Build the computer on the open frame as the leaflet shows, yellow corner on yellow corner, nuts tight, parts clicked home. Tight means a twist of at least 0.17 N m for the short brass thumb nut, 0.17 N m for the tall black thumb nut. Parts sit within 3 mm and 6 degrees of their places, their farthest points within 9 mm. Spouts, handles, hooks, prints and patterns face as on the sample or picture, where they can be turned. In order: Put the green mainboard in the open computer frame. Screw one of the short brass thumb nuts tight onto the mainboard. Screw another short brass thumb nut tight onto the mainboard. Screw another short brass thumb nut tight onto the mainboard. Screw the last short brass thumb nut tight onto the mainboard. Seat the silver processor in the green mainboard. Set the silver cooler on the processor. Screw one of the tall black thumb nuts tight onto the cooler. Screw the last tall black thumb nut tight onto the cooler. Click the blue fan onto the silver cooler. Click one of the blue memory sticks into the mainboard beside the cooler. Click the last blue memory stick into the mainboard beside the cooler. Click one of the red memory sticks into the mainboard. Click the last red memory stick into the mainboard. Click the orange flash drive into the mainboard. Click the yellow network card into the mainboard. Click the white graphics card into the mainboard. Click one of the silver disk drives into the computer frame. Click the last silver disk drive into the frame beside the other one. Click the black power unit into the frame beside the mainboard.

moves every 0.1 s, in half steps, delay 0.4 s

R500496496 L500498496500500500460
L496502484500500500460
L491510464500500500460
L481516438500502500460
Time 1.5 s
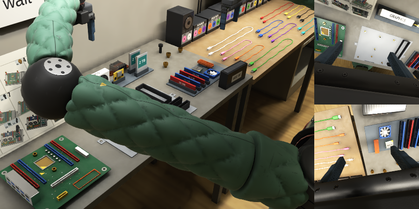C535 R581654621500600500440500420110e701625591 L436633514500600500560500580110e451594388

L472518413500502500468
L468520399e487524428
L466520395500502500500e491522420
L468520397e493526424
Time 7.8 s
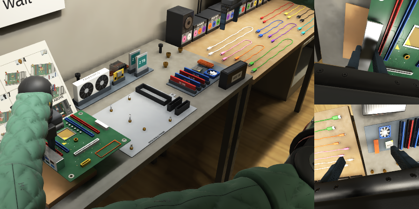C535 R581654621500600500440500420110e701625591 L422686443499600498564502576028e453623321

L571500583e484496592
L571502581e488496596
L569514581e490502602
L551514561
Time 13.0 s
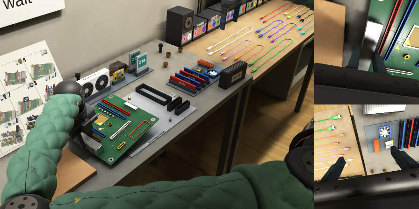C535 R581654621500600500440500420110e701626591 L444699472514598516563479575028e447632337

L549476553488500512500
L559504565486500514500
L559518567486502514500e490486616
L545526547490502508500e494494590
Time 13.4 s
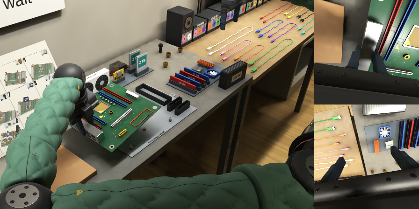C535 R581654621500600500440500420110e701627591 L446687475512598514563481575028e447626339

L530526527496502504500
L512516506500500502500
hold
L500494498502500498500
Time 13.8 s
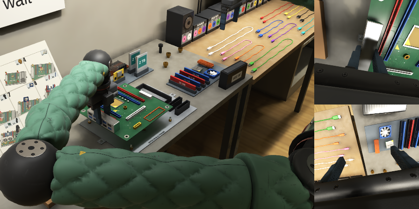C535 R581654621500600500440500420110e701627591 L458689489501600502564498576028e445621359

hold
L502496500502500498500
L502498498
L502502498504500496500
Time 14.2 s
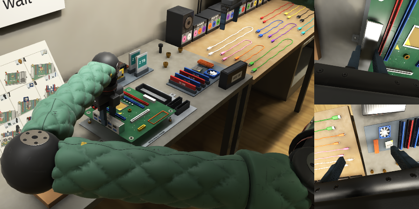C535 R580654621500600500440500420110e701626591 L460693491499600500565501576028e444621366

L500506498
L500506498
L502506500
L502506500
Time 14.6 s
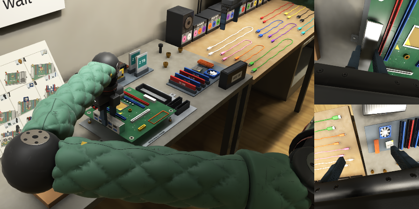C535 R581655621500600500440500420110e701626591 L460694491500600500565500576028e444621366

L502506498
L500494496
hold
hold
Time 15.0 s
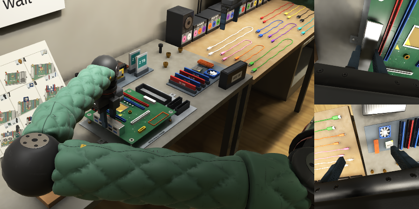C535 R581654621500600500440500420110e701626591 L460696492501600501565499576028e444623366

hold
hold
hold
hold
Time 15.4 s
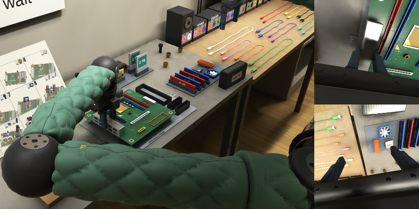C535 R581654621500600500440500420110e701626591 L460696492501600501565499576028e444623366

L500494496
L500492496
L500492496
L502496494502502500500
hold
L504498498
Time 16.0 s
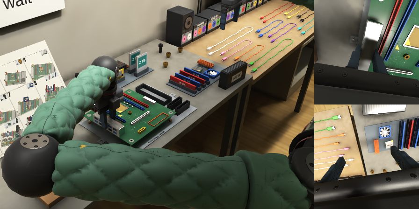C535 R581654621500600500440500420110e701626591 L460696491501600501565499576028e444623366

L504498500
L502498500500500498500
L500498500
L498496500
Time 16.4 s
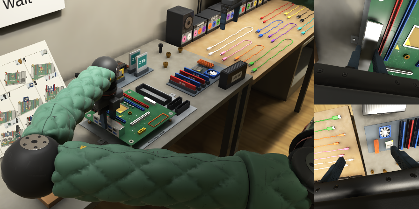C535 R581654621500600500440500420110e701626591 L460696491500600501565499576028e444623365

hold
L498494496
L500496494
L502496494
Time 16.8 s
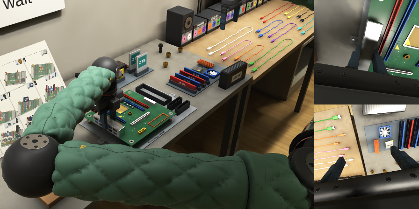C535 R581654621500600500440500420110e701626591 L460697491501600500565499576028e444623366

L502496496
L502496498
L502500498
L502504498
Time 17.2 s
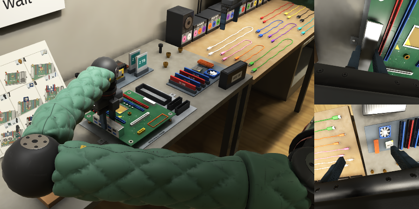C535 R581654621500600500440500420110e701626591 L460697491501600500565499576028e444624366

L502506498
L500506498
L500506498
L502506498
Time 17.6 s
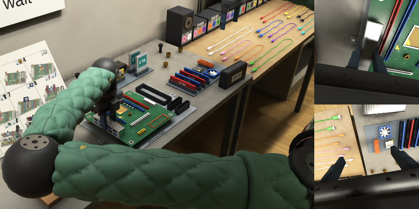C535 R581654621500600500440500420110e701626591 L460698491501600500565499576028e444624366

L502506498
L500506498
L500504498
L502500498
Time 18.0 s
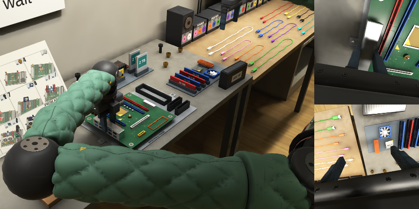C535 R581654621500600500440500420110e701626591 L460701491501600500565499576028e444625367

hold
hold
L500500496500500500515
hold
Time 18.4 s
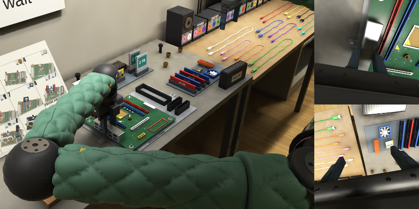C535 R581654621500600500440500420110e701626591 L460703491501600500565500576028e444626367

hold
hold
hold
hold
R486506510500506500460 L502468498
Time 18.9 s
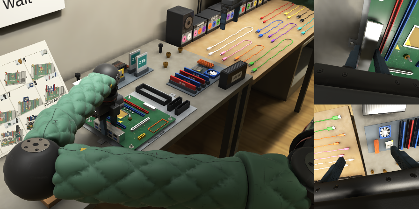C535 R581654621500600500440500420110e701626591 L460703491500600500565500576042e444626367

R468516525500512500460 L500436498
R447522543500518500460 L496412494e504462500
R433524557502524500460 L490400486e506454492
R425526563502526500476 L475396468
R425526563502526500500e402490524 L459412449
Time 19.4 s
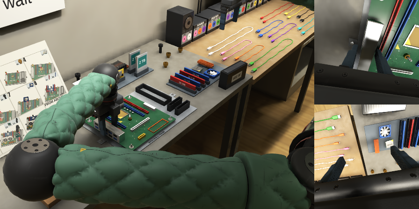C535 R579655622500600500438500421108e700626591 L460701491500600500565500576043e444626367

R425528563502526500500e402490520 L445432433
R425534563502526502500e400500518 L437450421
R429544561502526502500e398508516 L431468417
R433550559502524500500e398514512 L429478417
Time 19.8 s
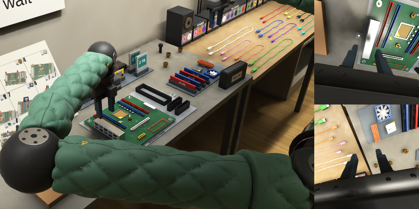C535 R566662634501600499426500433044e685625596 L457681488500600500565500576043e445616361

R439562557502522500500e396516510 L429484417
R443570551502520502500 L433490421
R451576543502518502500 L447496433
R461578533502514502500 L463502453
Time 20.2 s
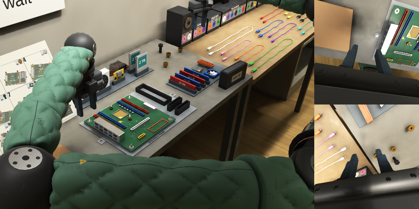C535 R549670648500600499414500448044e667624599 L444670472501600500565499576043e447614345

R478568520502510500500 L482502476
R490552510
R498526502
hold
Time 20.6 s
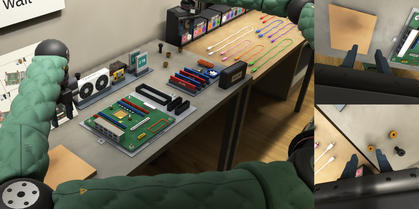C535 R536686659500600499407500462044e650628600 L430668456501600500565499576043e451616330

hold
hold
hold
L500500498
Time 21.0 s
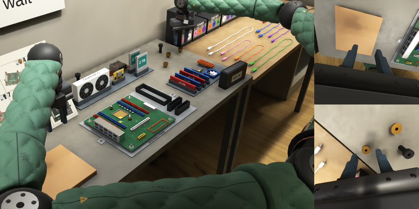C535 R533698662501600500406500466044e644633600 L427668453500600500565500576043e451617328

L500500500
R502492496
L502498500
hold
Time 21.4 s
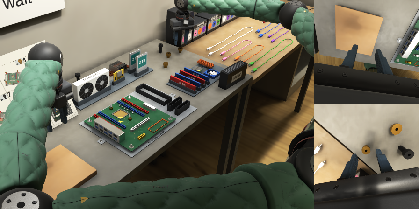C535 R533698662500600500406500466044e644633600 L427668453500600500565500576043e451617328

hold
hold
R502508498
R502520498500502502500
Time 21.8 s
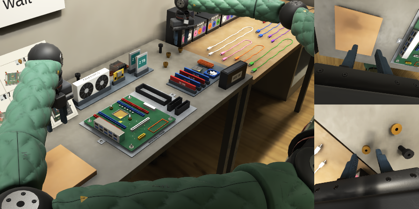C535 R533697662500600500406500466044e644633600 L427669453500600500565500576043e451617328

R502530498
R502530498
R502524498
R500516496
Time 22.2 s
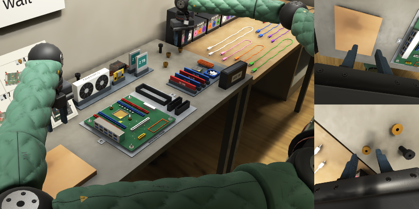C535 R533699662500600500406500466044e644633600 L427669453500600500565500576043e451617328

R500506496
hold
hold
R500496498500500500460
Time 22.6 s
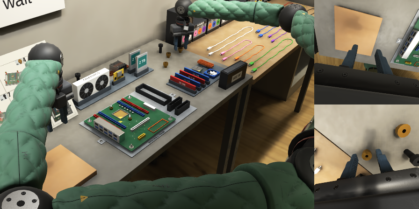C535 R533706662500600500406500467044e645636601 L427669454500600500565500576043e451617328

R500496498500500500460
R502496498500500500463
R502496498
hold
hold
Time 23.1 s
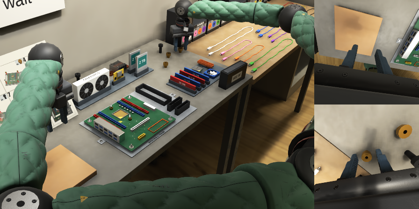C535 R533706662499600500406499467037e644636601 L427669453500600500565500576043e451617328

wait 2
R500468494500498500500
R498440486500496500500
R491426464500492500500e488472498
R483426438500486500500
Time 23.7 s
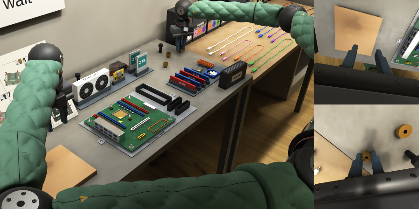C535 R533707662500600500406499467021e644636600 L427669453500600500565500576043e451617328

R477436416500480500500
R476452404500476498500
R472466401500476500500
R470474397498474500500
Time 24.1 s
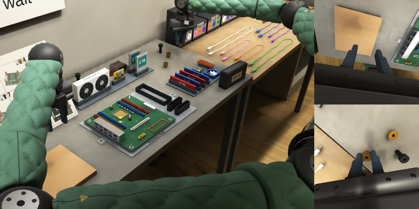C535 R532695657499600500407499462021e646632600 L428669454500600500565500576043e451617328

R472480395498474500500e474494500
R472482395500474500500e470490499
R470482393500474500500e470492497
R470484393498474500500e464496497 Le496500514
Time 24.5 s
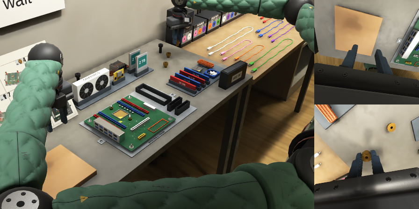C535 R526686636499600500416500446021e649628600 L427669453500600500565500576043e451617328

R472488393498474500500e458502499
R470486393500474500500e456494497
R472494395500474500500 L502500498
R472490395500474500500
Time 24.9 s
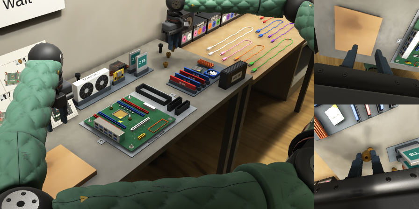C535 R520682614500600500428500431021e647625600 L427669453500600500565500576043e451617328

R470488395498474500500
R472492395498474500500
R472494393500472500500e434494491
R472496393500472500500e432490489
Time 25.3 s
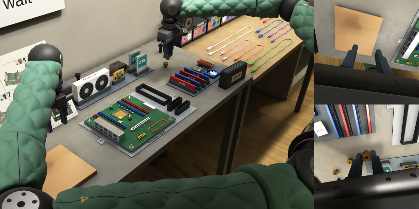C535 R513681590500600501443500418021e641624600 L427669453500600500565500576043e451617328

R472494395498474500500
R470494393498474500500
R472496397500474500500
R472498395500474500500
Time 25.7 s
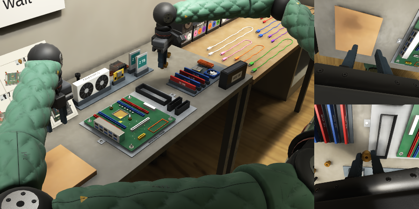C535 R507680570500600500459500409021e631623598 L427669453500600500565500576043e451617328

R474498398500474502500e426498479
R474498396500474502500e422496475
R474498396500474500500e420502473
R472500395498474500500e417508469
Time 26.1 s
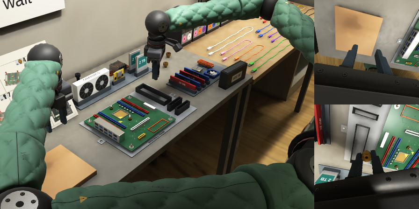C535 R500679544500600500481500402021e617621595 L427669453501600500565500576043e451617328

R472502397498474500500e413508462
R472504397500474500500e415506460
R472506395500474500500e413512456
R474508396500474500500e413516452
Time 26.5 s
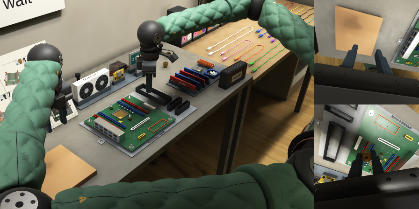C535 R493679521500600501501501400021e602620590 L427669453501600500565499576043e451617328

R474514400500474502500e417516451
R474522404498474502500e421518449
R479536416498478500500
R485552432500484500500
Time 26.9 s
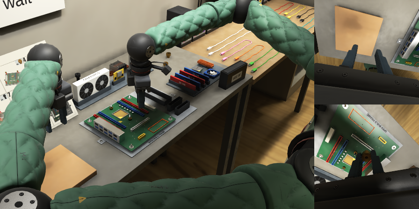C535 R487681498501600500520500402021e584620581 L427669453501600500565499576043e451617328

R493554462500490502500
R498548486
R502526498
R504506500500500500500
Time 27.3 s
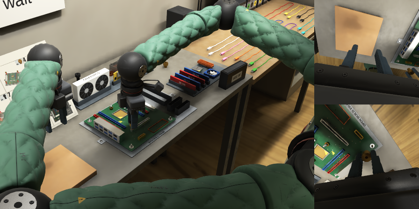C535 R481688478501600500538500407021e568622571 L427669453501600500565499576043e451616329

hold
hold
hold
hold
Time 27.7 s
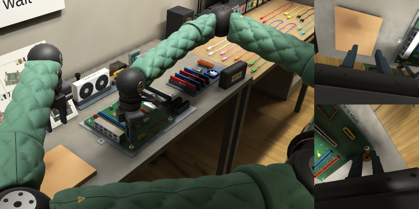C535 R480697474500600500540500408021e564628568 L427669453500600500565500576043e451616329

R504496504
hold
hold
hold
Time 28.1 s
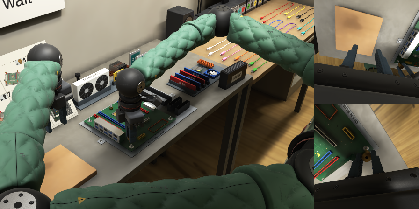C535 R480697474500600500540500409021e564628568 L427669453501600500565499576043e451616328

R502498500
hold
R504500500
R504504500
R504508500
R504508500
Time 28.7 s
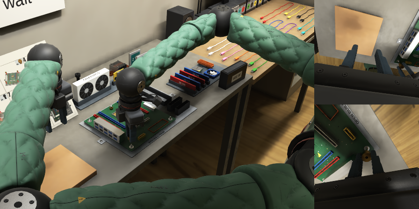C535 R480697475500600500540500409021e564628568 L427669453501600500565499576043e451616329

R504508500
R502508500
R502508500
R502508500
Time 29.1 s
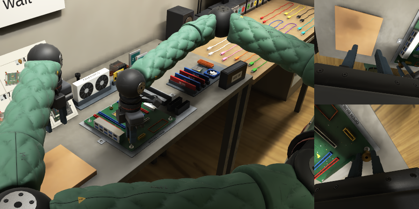C535 R481698475500600500540500409021e564629568 L427669453501600500565500576043e451616329

R502508500
hold
hold
R504500500500528500500
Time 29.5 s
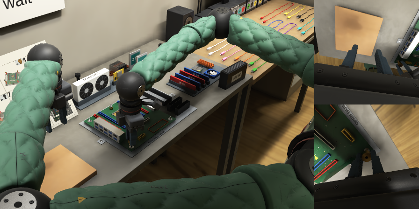C535 R481701475500600500540500409021e564631568 L427669453501600500565499576043e451616329

R504500500500558500500
R504500500500582500500e494506496
R504500500500598500500
R504500500500604500500e494506496
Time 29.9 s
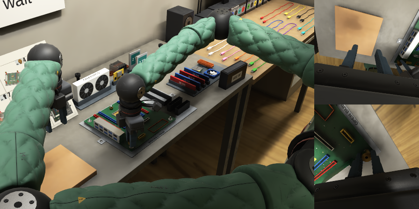C535 R481702475500600500540500409021e564631568 L427669453500600500565499576043e451616329

R504500500500604500500
R504500500500604500500e494504494
R502500500500604500500
R502500500500604500500
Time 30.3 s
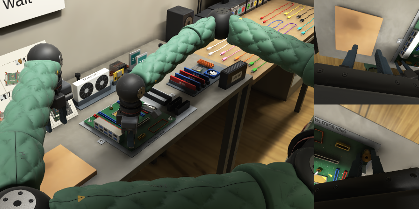C535 R481702475500600500483500401021e564631568 L427669453501600500565500576043e451616329

R502500500500604500500
R502500500500604500500
R502500500500606500500e494502496
R502500500500604500500
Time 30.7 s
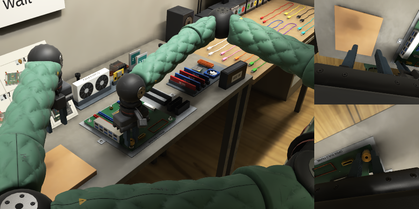C535 R481702475500600500418500443021e564630568 L427669453501600500565499576043e451617329

R502500500500606500500
R502500500500592500500
R502500500500564500500
R502500500500544500500
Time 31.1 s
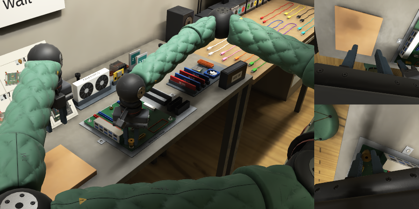C535 R481702475500600500402500519021e564630568 L427669453501600500565500576043e451617329

R502500500500536500500
R502500500500536500500e494504496
R502500500500536500500
R502500500500544500500
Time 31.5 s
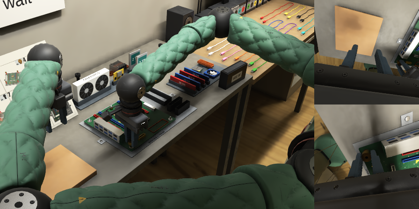C535 R481702475500600500435500576021e564630568 L427669453501600500565500576043e451617329

R502500500500570500500
R502500500500592500500
R502500500500604500500e494502494
R502500500500604500500
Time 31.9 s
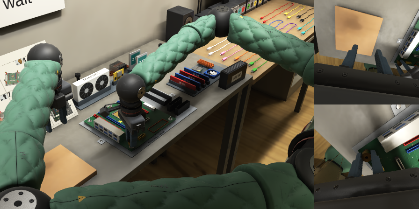C535 R481702475500600500458500591021e564629568 L427669453500600500565500576043e451616329

R502500500500606500500
R502500500500608502500
R502500500500606502500
R502500500500606500500e494500496
